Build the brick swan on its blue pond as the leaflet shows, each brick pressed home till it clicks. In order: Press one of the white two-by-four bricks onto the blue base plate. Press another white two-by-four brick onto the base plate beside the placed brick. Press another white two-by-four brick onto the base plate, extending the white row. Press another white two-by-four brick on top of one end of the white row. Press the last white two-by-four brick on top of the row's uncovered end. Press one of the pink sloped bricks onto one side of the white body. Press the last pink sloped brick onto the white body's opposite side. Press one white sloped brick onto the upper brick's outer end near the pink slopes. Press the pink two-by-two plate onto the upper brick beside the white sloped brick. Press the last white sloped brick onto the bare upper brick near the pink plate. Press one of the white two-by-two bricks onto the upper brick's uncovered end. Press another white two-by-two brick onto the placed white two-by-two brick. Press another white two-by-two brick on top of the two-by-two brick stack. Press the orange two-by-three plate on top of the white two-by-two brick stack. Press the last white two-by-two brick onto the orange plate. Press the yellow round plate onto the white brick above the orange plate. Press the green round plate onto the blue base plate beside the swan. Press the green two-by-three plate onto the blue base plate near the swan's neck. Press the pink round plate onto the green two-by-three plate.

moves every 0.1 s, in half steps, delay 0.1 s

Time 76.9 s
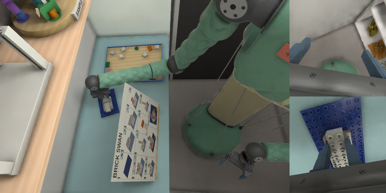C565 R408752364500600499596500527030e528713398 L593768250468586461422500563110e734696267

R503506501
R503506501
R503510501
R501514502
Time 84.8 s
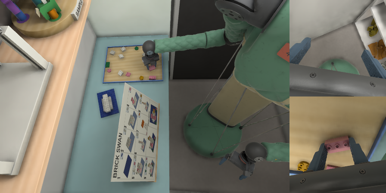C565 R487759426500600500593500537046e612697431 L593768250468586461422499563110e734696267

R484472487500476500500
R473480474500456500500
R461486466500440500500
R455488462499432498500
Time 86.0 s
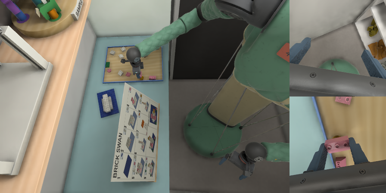C565 R464749405500600500491500600046e574681465 L593768250468586461422500563110e734696267

R456494459500430500500
R453492458500428500500
R456494459500428500500
R454494460500428500500
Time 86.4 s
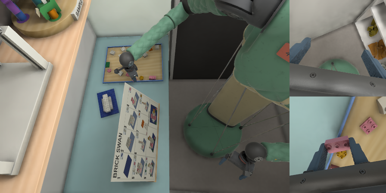C565 R454748397500600501442499582046e553672473 L593768250468586461422500563110e734696267

R457494461500430500500
R453494458497428499500
R456496459499428498500
R453494458500426500500
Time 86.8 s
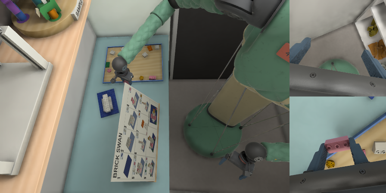C565 R444747389500600500409500542046e531662476 L593768250468586461422500563110e734696267

R454494460498428501500
R456494459498428501500
R456494459500428500500
R456494459500428500500
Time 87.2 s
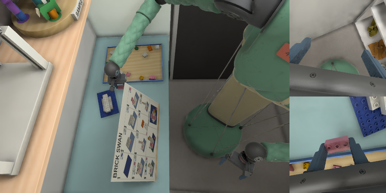C565 R434746380500600500401500490046e510651474 L593768250468586461422500563110e734696267

R456496459500428500500
R455496457498428501500e425464467
R456496459498430501500e433470466
R457496461498428501500e434472464
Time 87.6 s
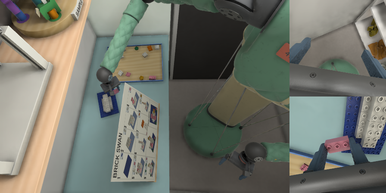C565 R425745371500600500419500442046e491642468 L593768250468586461422500563110e734696267

R454498460500426500500e437476460
R457498461500428500500e447486458
R456498459498428501500e456496459
R457502461498428501500e462504459
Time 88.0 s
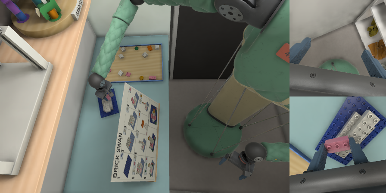C565 R415745363500600500459501409046e478637459 L593768250468586461422500563110e734696267

R456504459501428502500e468516457
R459506460501432502500e475522458
R465512466500440500500e483528462
R471518475498450501500
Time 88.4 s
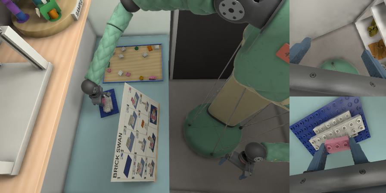C565 R405746355500600500509500400046e471640450 L593768250468586461422500563110e734696267

R485526484498470501500
R497528493
R502518499
hold
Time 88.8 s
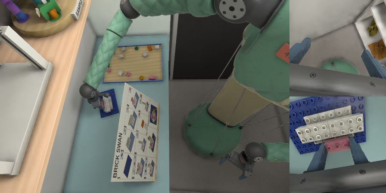C565 R402751352500600500527499404046e470645445 L593768250468586461422500563110e734696267

R503500501
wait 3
R504498500
R505496502
hold
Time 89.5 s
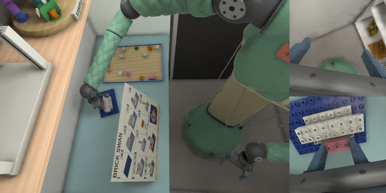C565 R402752352500600500527500404046e470646445 L593768250468586461422500563110e734696267

hold
hold
R504504500
R509508501
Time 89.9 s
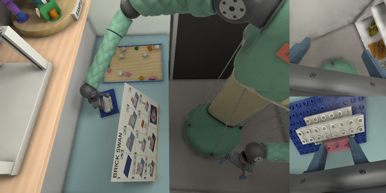C565 R403751352500600500527500404046e470645445 L593768250468586461422500563110e734696267

R509508501
R504506500
R503506501
R503506501
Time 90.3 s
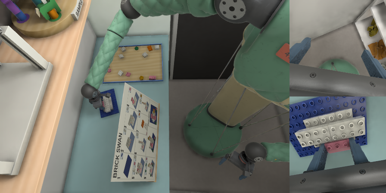C565 R403753352500600500527500404046e471646445 L593768250468586461422500563110e734696267

R502508499
R502512499
R502516499
R503520501
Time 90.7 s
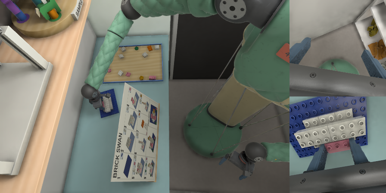C565 R403754352500600500527500404046e471647444 L593768250468586461422500563110e734696267

R503522501
R503524503
R505526502
R505524502
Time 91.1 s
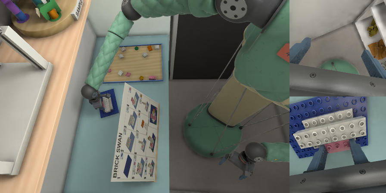C565 R403754352500600500527500404046e471648444 L593768250468586461422499563110e734696267

R505516502
R505506502
R505498502
R505494502
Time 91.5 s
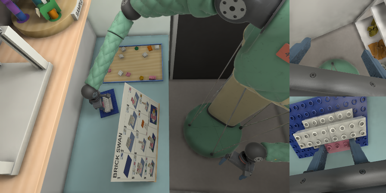C565 R403754352500600500527500404046e471647444 L593768250468586461422500563110e734697267

R503492501
hold
hold
hold
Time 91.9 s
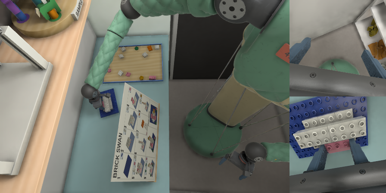C565 R403753352500600499527499404046e470646445 L593768250468586461422500563110e734696267

R503504501
R503508501500500500511
hold
hold
hold
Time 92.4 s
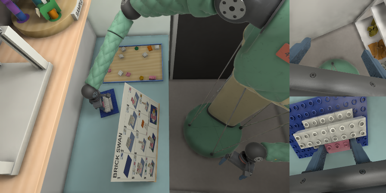C565 R403754352500600499527499404057e471647444 L593768250468586461422500563110e734696267

R502498499
R504490499
R503480501
R503470501
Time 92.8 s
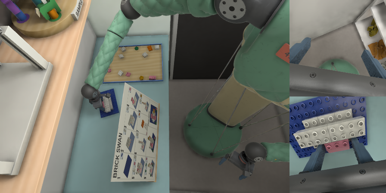C565 R403753352500600499527499404057e470646445 L593768250468586461422500563110e734696267

R502464499
R502468499
R503478501
R503488501
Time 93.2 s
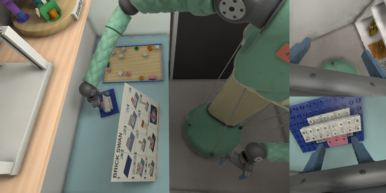C565 R403747352500600499527499404057e469641446 L593768250468586461422500563110e734696267

hold
hold
Re506512500
Re516530498
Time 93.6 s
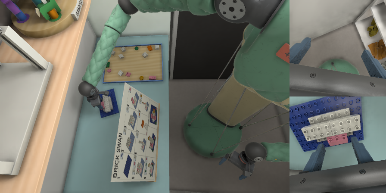C565 R403746352500600499527499404057e469640447 L593768250468586461422500563110e734696267

Re530548499
Re535558497
Re539562495
Re539564491
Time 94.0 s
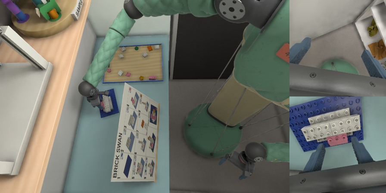C565 R403746352500600499527499404057e474648447 L593768250468586461422500563110e734696267

Re539560489
Re538560487
Re526540490
hold
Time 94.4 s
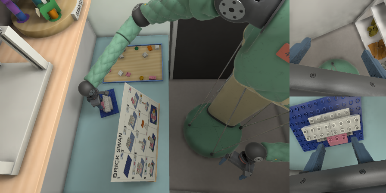C565 R403746352500600499527499404057e482661445 L593768250468586461422500563110e734696267

hold
hold
hold
R511492511500508500500
R521486522500516500500
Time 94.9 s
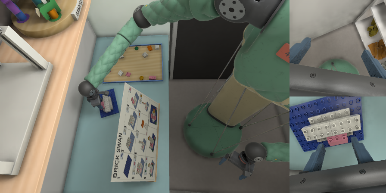C565 R403746352500600499527499404057e484663445 L593768250468586461422500563110e734696267

R538486537500526500500
R552490550500538500500e551502549
R566494564502550499500e573510555
R577494569502556499500e587514558
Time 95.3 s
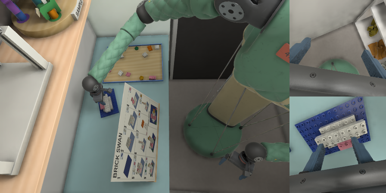C565 R410743359500600499509499400057e490662453 L593768250468586461422500563110e734696267

R584496566500558500500e599518554
R588500564500560500500e607524548
R593500560502562499500e615528541
R595500555502560499500e619532530
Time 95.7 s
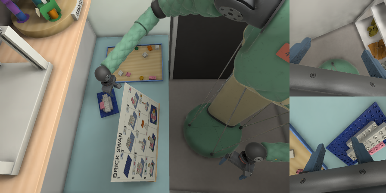C565 R427742373500600499467499406057e511665464 L593768250468586461422500563110e734696267

R599502549500560500500e625534524
R602504546500562500500e631532517
R600502542502560499500e632530508
R603504543502560499500e637528500
